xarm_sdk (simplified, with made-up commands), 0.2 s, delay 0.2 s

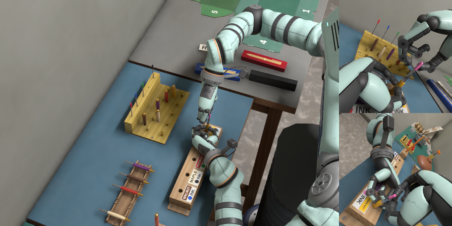R 414 -30 958, -1 0 -100, 22 98 0, 4, tips 14 27 90, 15 52 92, 5 36 62. L 407 -32 915, -8 -97 -23, -99 6 9, 0, tips 15 -31 90, 15 -49 92, 6 -37 54. Base. Camera 319 777 1999, 15 -60 -78, -97 -24 0
right.set_servo_cartesian([414.0, -29.5, 958.1, -179.8, -0.3, 167.5])
right.set_gripper_position(46)
right.move_thumb(14.4, 27.2, 90.1)
right.move_index(14.9, 52.2, 91.6)
right.move_middle(5.4, 36.1, 61.8)
left.set_servo_cartesian([407.0, -31.5, 914.9, 158.5, -76.0, -72.5])
left.set_gripper_position(0)
left.move_thumb(14.7, -30.7, 89.8)
left.move_index(15.2, -48.7, 92.1)
left.move_middle(5.6, -37.5, 53.8)
base.move(0.0, 0.0, 0.0)

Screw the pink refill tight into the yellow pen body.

right.set_servo_cartesian([407.7, 0.3, 957.4, -179.9, -0.2, 195.9])
right.set_gripper_position(47)
right.move_thumb(14.3, 27.3, 90.1)
right.move_index(14.8, 52.1, 91.5)
right.move_middle(5.4, 36.2, 62.0)
left.set_servo_cartesian([406.0, -31.3, 915.2, 158.5, -76.0, -72.5])
left.move_thumb(15.8, -33.5, 88.7)
left.move_index(16.1, -43.6, 89.4)
left.move_middle(5.6, -37.0, 54.5)
base.move(0.0, 0.1, 0.0)
